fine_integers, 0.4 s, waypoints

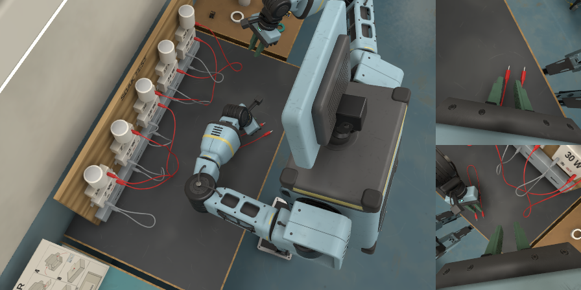R 403 -314 289, 15 23 -96, 83 -57 0, 24. L 314 -157 63, -30 -40 -87, -80 61 0, 24. Base. Camera 219 489 1446, 13 -34 -93, -92 -39 1
40290,-31388,28877,-26410,-13913,-3698,2405,31441,-15683,6281,11766,-23788,3183,2377,0,0,0

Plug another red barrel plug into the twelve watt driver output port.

40309,-31358,28901,-26406,-13912,-3702,2405,30288,-17208,1282,12017,-23664,3455,2377,-2,5,0
